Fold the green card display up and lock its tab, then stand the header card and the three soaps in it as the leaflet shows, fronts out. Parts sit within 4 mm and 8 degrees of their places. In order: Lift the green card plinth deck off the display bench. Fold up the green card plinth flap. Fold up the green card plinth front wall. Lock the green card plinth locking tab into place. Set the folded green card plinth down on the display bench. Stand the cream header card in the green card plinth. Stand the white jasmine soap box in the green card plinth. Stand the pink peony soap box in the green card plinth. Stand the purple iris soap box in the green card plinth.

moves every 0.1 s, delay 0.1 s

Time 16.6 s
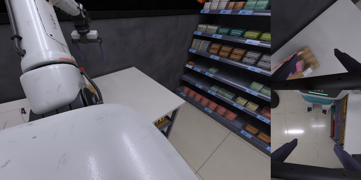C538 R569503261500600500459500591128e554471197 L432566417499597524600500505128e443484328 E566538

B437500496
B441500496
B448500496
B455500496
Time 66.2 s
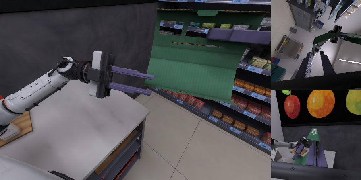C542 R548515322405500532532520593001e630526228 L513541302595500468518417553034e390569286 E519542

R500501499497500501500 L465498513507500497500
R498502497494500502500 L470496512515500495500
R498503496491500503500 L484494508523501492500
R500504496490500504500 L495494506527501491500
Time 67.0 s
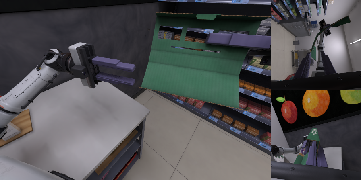C542 R547517319405500532529545585001e631526226 L501538309595500468497400493034e391573283 E519542

R499504496491500503500 L502499505525500492500
R499502497495500502500 L501500503515500495500
hold
L500500500
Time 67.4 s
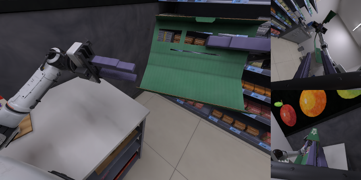C542 R547518318405500532528553580001e632526224 L502537310595500468489405469034e395576284 E519542

hold
L503500499500500500500
L515500495502500500500
L528500490503500499500
R500499500 L534501488503500499500
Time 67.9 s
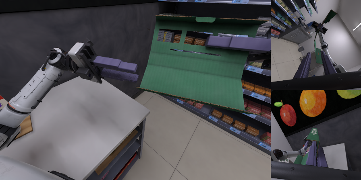C542 R547518318405500532528552581001e632526224 L506537309595500468489406467034e398577287 E519542

L532501489503500499500
L520500493
R500500500499500500500
hold
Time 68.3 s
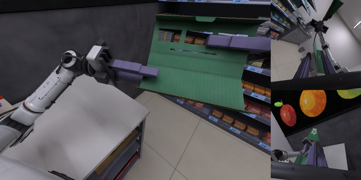C542 R546518318405500532528553580001e632526224 L517537305594500467488407464034e402578290 E519542

L499500501500499500466
R500500500 L500500500
hold
hold
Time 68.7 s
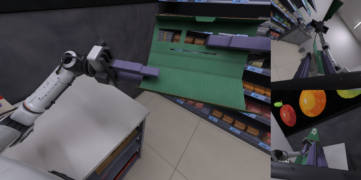C542 R547518318405501532528553580001e632526224 L517537305595500468488407464015e402578290 E519542

hold
hold
R500500500501500499500 L500500501499500500500
R500500499507500497500 L501500502494500502500
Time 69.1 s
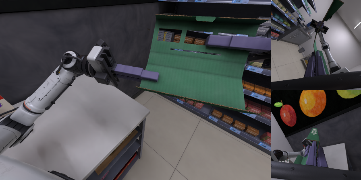C542 R546518318405500532527553580001e632526224 L517537305595500468488407464001e402579290 E519542

R499501497514500495500 L501500503488500504500
R499501496516500494500 L501500504485500505500e500496503
R499501496516499494500 L501499504485500506500e500496503
R499502496517499494500 L502499504485500506500e499495503
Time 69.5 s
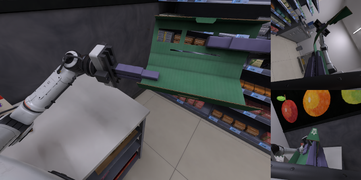C542 R546518317405501533531534589001e632528224 L517537306595500467493402482001e402577291 E519542

R498502496517499494500 L501499504485500505500
R498501496516499494500 L501498504486500505500
R498501495516499494500 L502498504486500505500
R498503495516499494500 L502498504485500505500
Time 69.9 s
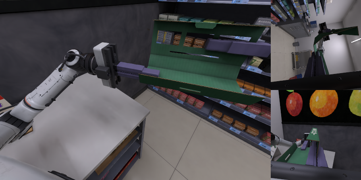C542 R546519315405500533532507594001e633530222 L518537308595500467501400504001e401575292 E519542

R498503495516499494500e501501496 L502498505485500505500
R498503495516499494500 L502498505485500505500
R498502495516499494500 L502497505485500505500
R498503495517499494500 L502497505486500506500
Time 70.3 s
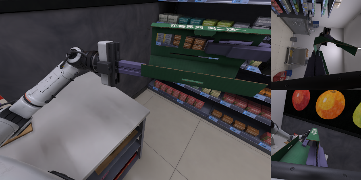C542 R545520313405501532532481593001e633532221 L519536310595500468509404527001e401572294 E519542

R498503495517499494500 L501497505486500506500
R498504495515499495500 L501497504485500505500
R498503495514499495500 L502497504484500505500
R499503495510499496500 L502496504483500506500
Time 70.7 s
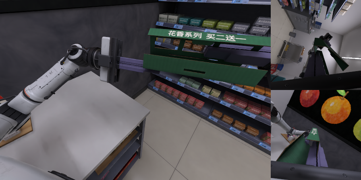C542 R544522311405500532529457586001e633534220 L519535312595500468516413547001e400568296 E519542

R499502495505500498500 L502497504484501506500
R499502498 L501498502486501505500
R500502500 L500498500488500504500
R500502501 L499498498489500504500
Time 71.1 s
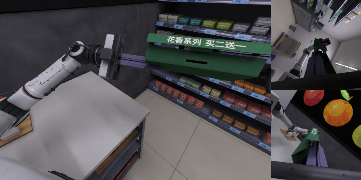C542 R544523309405500532528450582001e634535218 L520533314595500468522428566001e400566297 E519542

R500503502 L499498498489500504500
R501503502 L499497498489501504500
L500497499490501503500
R500502500 L500499499494501502500
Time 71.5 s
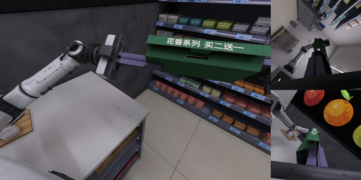C542 R544523310405500532528450582001e633535219 L520532313595500468526441577001e399563297 E519542

R500501500
L500500500499500500500
hold
hold
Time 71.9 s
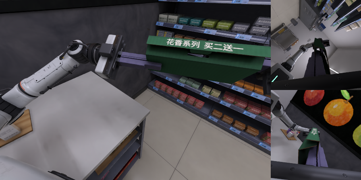C542 R544524310405500532527450582001e633535219 L520532313595500468526445579001e398563297 E519542

R501502502 L499498498498501501500
R501503503 L499497496497501501500
R501503503 L499497496497501501500
R501502502 L499497497
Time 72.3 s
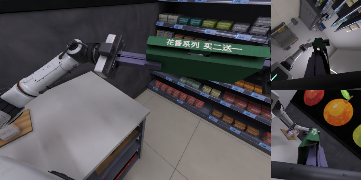C542 R544524311405500532527450582001e633536219 L520531312595500468527447580001e398562297 E519542

R501502501 L499497498498501500500
R501503501 L499498498
R501503502 L499498498499500500500
L499498499
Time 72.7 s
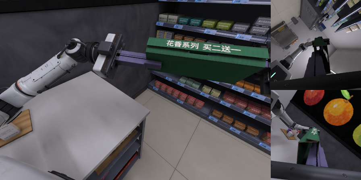C542 R544525311405500532527450582001e633536220 L519531312595500468527449582001e397562297 E519542

R501501501 L500498500499501500500
R501502501 L500498499
hold
hold
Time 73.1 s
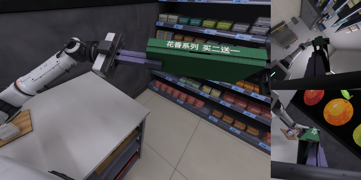C542 R544526311405500531527450582001e633537220 L519530311595500468528450582001e397561297 E519542

R500500500 L499499500
R500499500 L500501501
hold
hold
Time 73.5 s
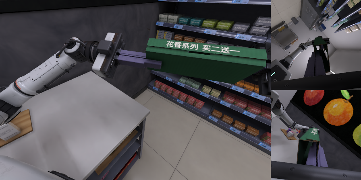C542 R544526311405500532528450582001e633536220 L519530312595500468528450582001e397562297 E519542

hold
hold
R500499499500500500513
hold
hold
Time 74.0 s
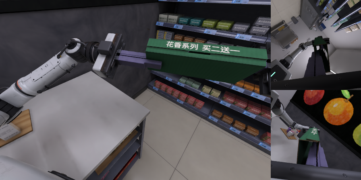C542 R544526311405501532528451582001e633536220 L519530312595499468528450582001e398562297 E519542

R500500500
hold
hold
R502500499
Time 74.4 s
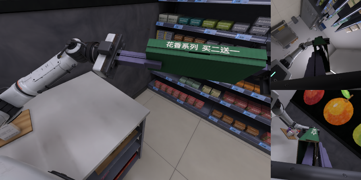C542 R544525311405501532528450582014e633536220 L519530312595500468528450582001e398562297 E519542

R515500494
R530500490e504497481
R537500487
R537499487
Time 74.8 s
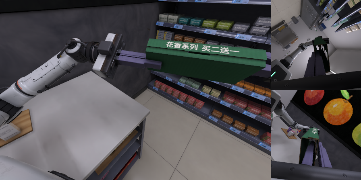C542 R553526308405501532528450582014e635536213 L519530312595500468528450582001e397562297 E519542

R536500488
R534500489499499500518
R524498493491497499500 L500501500501500500500
R513497498483494498538 L500502500502500500500
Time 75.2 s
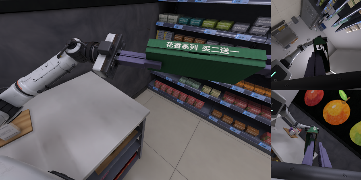C542 R569525303405501531527452584014e635535208 L519531312595500468528450582001e397562297 E519542

R505496503479493498500 L500504501502500499500
R502495504478493497540e496487527 L500505501503500499500
R501494504477494497531e494483528 L500504501503500499500e501504499
R500493505477494496536 L500502500503500499500
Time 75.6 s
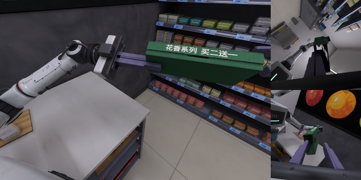C542 R571524304403513519516481597071e633530219 L519533312595500468527446580001e398564297 E519542

R498493506477495496500 L500503500502500499500
R496493506477496495521 L500503500503500499500
R494494506477496495500 L500504500503500499500
R492495507477497494500 L500503500502500499500
